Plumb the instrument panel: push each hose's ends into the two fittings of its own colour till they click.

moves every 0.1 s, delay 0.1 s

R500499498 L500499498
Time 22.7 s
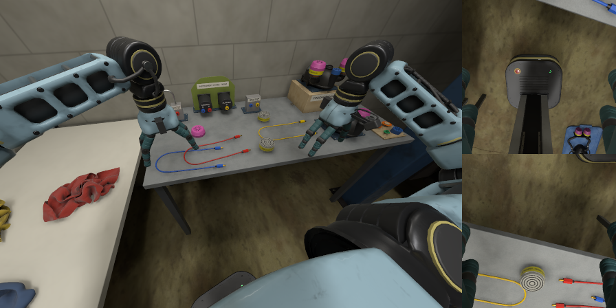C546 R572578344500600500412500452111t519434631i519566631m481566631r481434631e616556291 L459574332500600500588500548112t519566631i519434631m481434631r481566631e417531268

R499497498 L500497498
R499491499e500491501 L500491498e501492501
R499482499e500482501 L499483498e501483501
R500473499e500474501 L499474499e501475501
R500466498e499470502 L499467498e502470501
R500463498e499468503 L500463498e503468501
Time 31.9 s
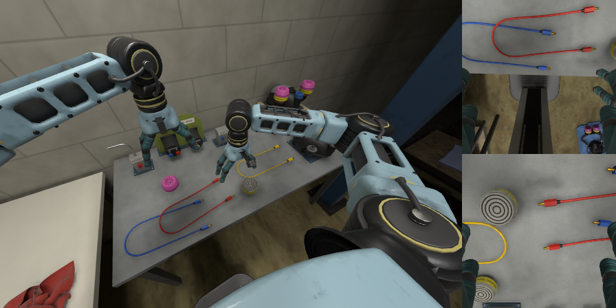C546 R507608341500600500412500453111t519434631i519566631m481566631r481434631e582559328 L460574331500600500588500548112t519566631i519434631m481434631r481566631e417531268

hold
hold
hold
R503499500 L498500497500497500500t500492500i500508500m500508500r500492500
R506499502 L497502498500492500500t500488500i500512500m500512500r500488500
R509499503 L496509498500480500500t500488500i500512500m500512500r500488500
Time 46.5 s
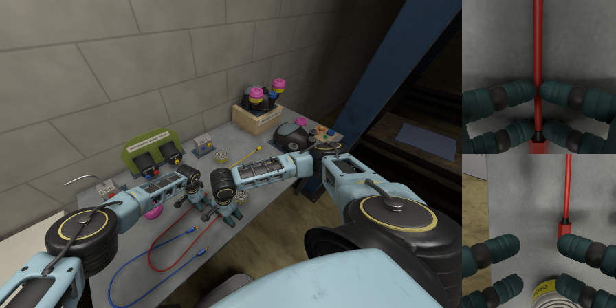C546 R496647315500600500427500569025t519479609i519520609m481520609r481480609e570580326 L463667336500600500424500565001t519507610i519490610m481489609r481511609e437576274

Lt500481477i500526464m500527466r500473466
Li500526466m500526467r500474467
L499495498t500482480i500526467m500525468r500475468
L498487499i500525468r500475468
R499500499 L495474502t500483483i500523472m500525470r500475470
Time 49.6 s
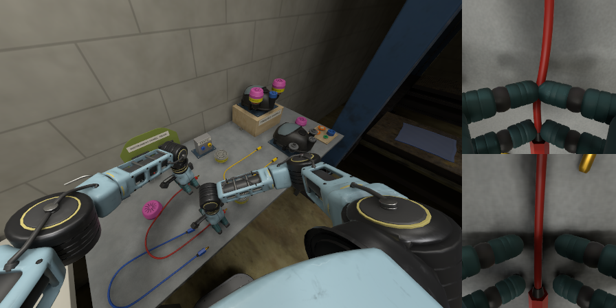C546 R485667316500600500430500572017t519484608i519517608m481517608r481483608e557589324 L455646345500600500424500565000t519506608i519493608m481491609r481509609e432565276

Rt500504501i500496501m500496501r500504501
Rt500504501i500496501m500496501r500504501
Rt500505500i500495500m500495500r500505500
Rt500505500i500495500m500495500r500505500
Rt500505500i500495500m500495500r500505500
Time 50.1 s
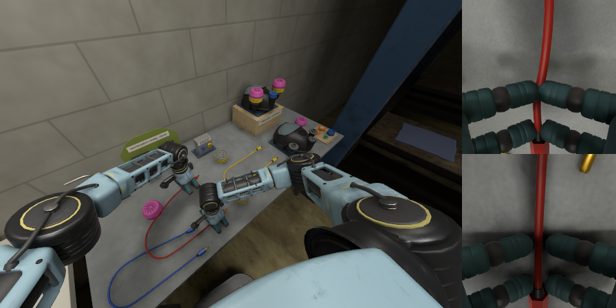C546 R485667316500600500430500572005t519490609i519511609m481511609r481489609e557589324 L454646345500600500424500565000t519506608i519493608m481491609r481509609e432565276

Rt500505500i500495500m500500501r500500501
Rt500505500i500495500m500501500r500499500
Rt500508493i500488490m500487490r500513490
Rt500515485i500478477m500477477r500523477
Rt500519477i500473464m500473466r500527466
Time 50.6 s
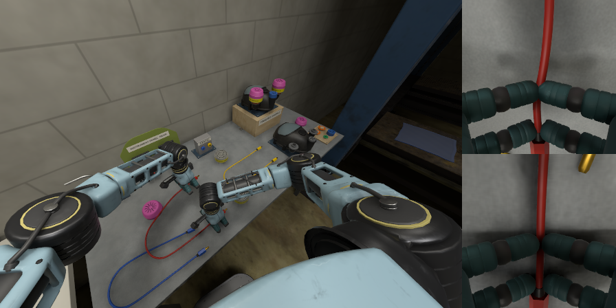C546 R485667316500600500430500572000t519493609i519509609m481509609r481491609e557589324 L454646345500600500424500565000t519506608i519493608m481491609r481509609e432565276

R500500499t500519479i500474467m500474467r500526467
R500495499
R500489498t500518481i500476469r500525468
R500480499t500516484i500478474m500476472r500523472
R500474499t500514487i500480479m500478477r500521477
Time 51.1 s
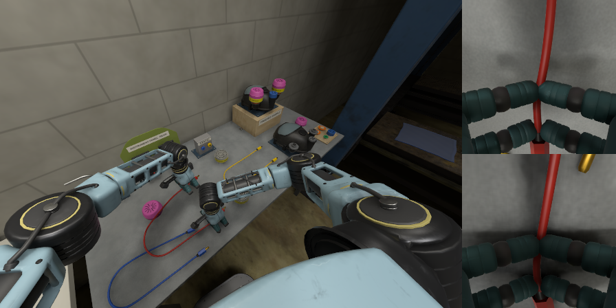C546 R485665315500600500430500572000t519494608i519507608m481508608r481492608e558588324 L455646345500600500424500565000t519506608i519493608m481491609r481509609e432565275

R500475499t500512490i500482483m500481482r500519482
R500480498t500510492i500485487m500484486r500516486
R500488499t500509493i500486489m500485488r500515488
Rr500515487
R500497499m500484487
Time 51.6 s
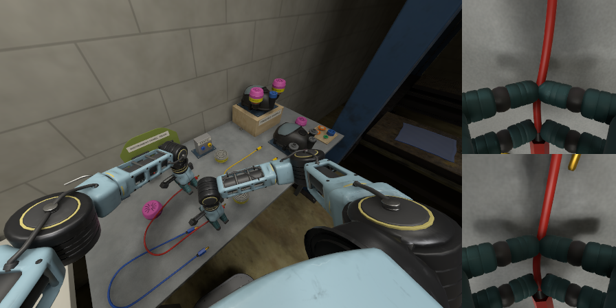C546 R485658315500600500430500572000t519494608i519507608m481509609r481492609e559586325 L455646345500600500424500565000t519506608i519493608m481491609r481509609e432565275

hold
hold
hold
R500490499 L500492498
R500479499 L499483498
R499462500 L498469495
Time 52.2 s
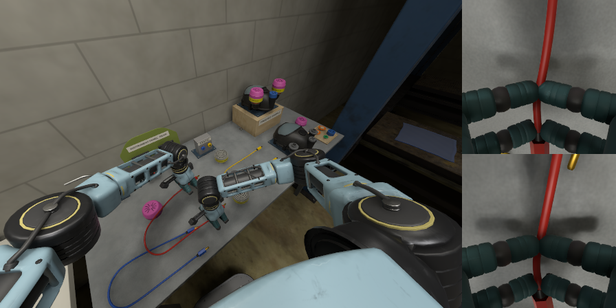C546 R485656315500600500430500572000t519494608i519507608m481509609r481492609e559585326 L455645345500600500424500565000t519506608i519493608m481491609r481509609e431564275

R499447500500499500500e501480510 L495457492500499500500
R498434502500496500500t500510492i500485487m500483485r500516485e499474513 L490447485500496500500
R497426504500490499500t500512489i500482483m500481481r500519481 L484441477499490500500t500489490i500516485m500518483r500482483
R496425506500477499500t500514488i500480480m500479478r500521478 L476440467499479500500t500487489i500519482m500521480r500480480
R494427509500465499500t500515485i500479476m500477474r500523474 L469442459499467500500t500486486i500521478m500522476r500478476
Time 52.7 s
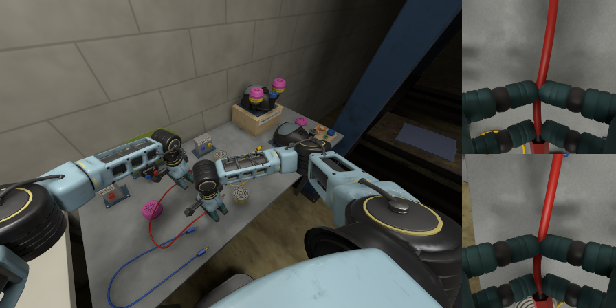C546 R484633317500600500426499567000t519494608i519507608m481509609r481492609e559576330 L451627340500600501420500560000t519506608i519493608m481491609r481509609e417551271

R492436511500454499500t500517483i500477473m500475471r500524471 L463448452499457500500t500484484i500522475m500524473r500476473e448459462
R490445513500448499500t500518481i500476469m500474467r500525467 L459456448499451500500t500483482i500524471m500525469r500475469
R488456515500445499500 L457465446499448500500t500482481i500524469m500526467r500475467
R486465516500444500500 L455472446499447499500
R484474518500445500500 L453479447499448499500
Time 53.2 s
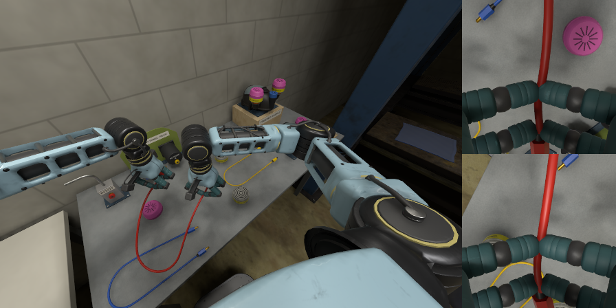C546 R481610322500600500400500510000t519494608i519507608m481508609r481492609e555565334 L437609322499600501400499505000t519506608i519493608m481491609r481508609e397537254

R482480518500447500500 L453484449498450499500
R481486517500453500500 L455489454498456500500
R481490515501460500500e480490501 L459493461498462500500
R484494512501470500500e485490501 L467497471499472500500
R488497509501479500500e487494500 L476498480499480500500
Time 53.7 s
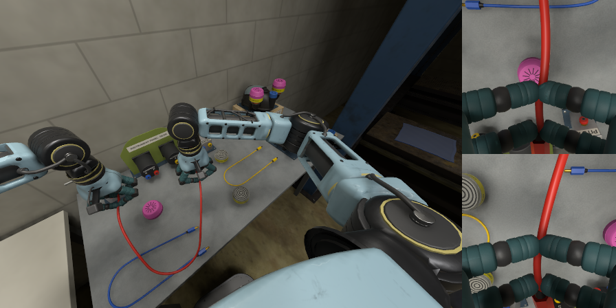C546 R474604329500600500415500447000t519494608i519507608m481508609r481492609e548561335 L419603304500600501416500446000t519506608i519493608m481492609r481508609e386535234

R493499505e493496500 L486499488
Rt500516483i500477473m500476471r500524471e497498500 Lt500484484i500522474m500524472r500476472
R500500501t500514486i500480478m500478476r500522476 Lt500486486i500520478m500522476r500478476
R501499500t500512489i500482483m500481481r500519481 Lt500488489i500518483m500519481r500481481
Rt500510492i500485487m500484486r500516486 Lt500490492i500515487m500516486r500484486
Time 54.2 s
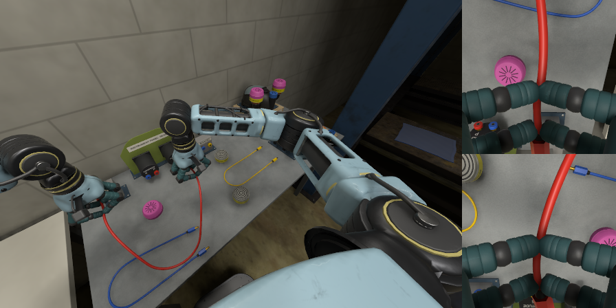C546 R471604331500600500424500436000t519494608i519507608m481509609r481492609e546560335 L414603300500600500423500436000t519506608i519493608m481491609r481508609e385535231

Rt500509493i500486488m500485487r500515487 Lt500491493i500514489m500515487r500485487
hold
hold
Li500514488
R502500500 L502500500
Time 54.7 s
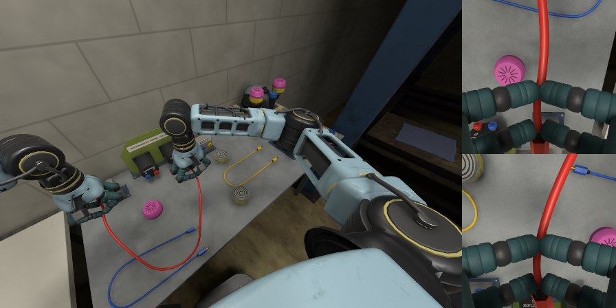C546 R471603331500600500423500436000t519493608i519507608m481509609r481492609e546560335 L414603300500600500423500436000t519506608i519493608m481491609r481509609e385535231

hold
hold
hold
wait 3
B501500502
B503500504
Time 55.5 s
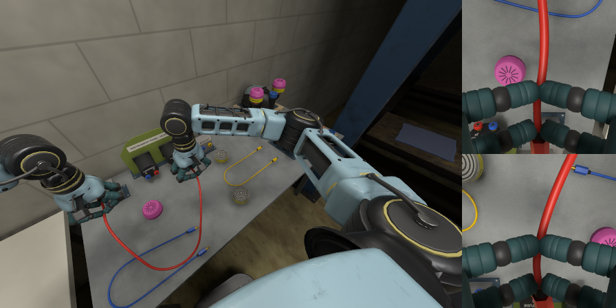C546 R471603332500600500423500436000t519493608i519507608m481509609r481492609e547560335 L414603301500600500423500436000t519506608i519493608m481491609r481509609e385535231

B505500507
B507501509
B508501510
R501499499 B509501511
B509500512
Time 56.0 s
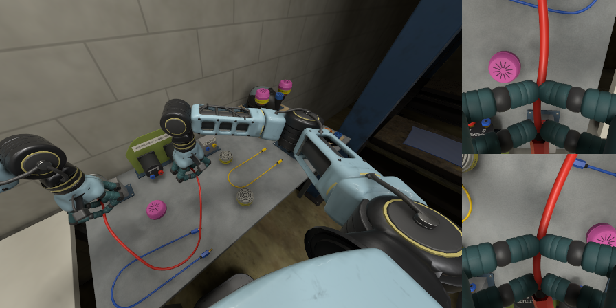C546 R471604332500600500423500436000t519493608i519507608m481509609r481492609e547560335 L414603301500600500423500436000t519506608i519493608m481491609r481509609e385535231

B510501513
B510501513
L501499499 B510501513
B510500513
B509501513
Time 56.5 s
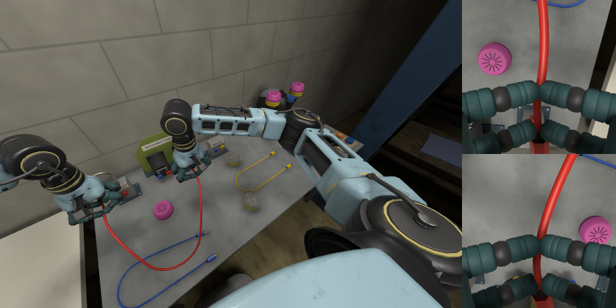C546 R471603332500600500423501436000t519493608i519507608m481509609r481492609e547560335 L414603301500600500423500436000t519506608i519493608m481491609r481509609e385535231

B508501512
B507501510
B507500508
B505500506
B503500504
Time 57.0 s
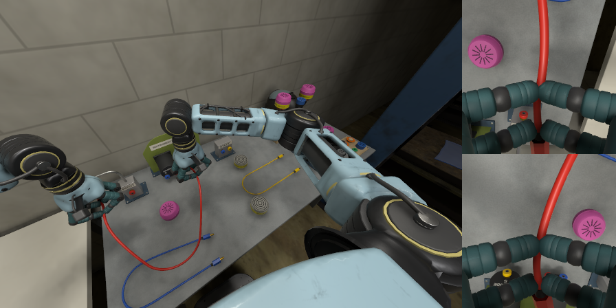C546 R471603332500600500423501436000t519493608i519507608m481509609r481492609e547560335 L414603301500600500423500436000t519506608i519493608m481491609r481509609e385535231

hold
B501500501
B503500503
B505500506
B506501509
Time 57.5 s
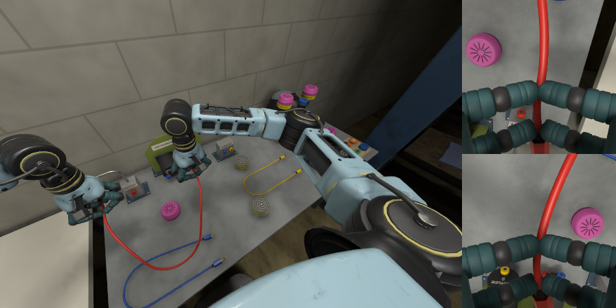C546 R471603332500600501423500436000t519493608i519507608m481509609r481492609e546560335 L414603301500600500423500436000t519506608i519493608m481491609r481509609e385535232

B508501511
B509501512
B510501512
B510501513
B509500513
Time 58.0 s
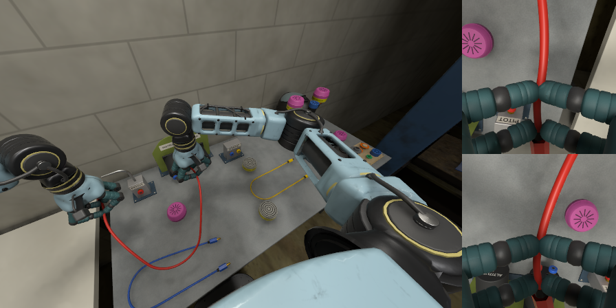C546 R471603332500600500423500436000t519493608i519507608m481509609r481492609e547560335 L414603301500600500423500436000t519506608i519493608m481491609r481509609e385535231

B508500511
B507501509
B505501507
B503500504
hold
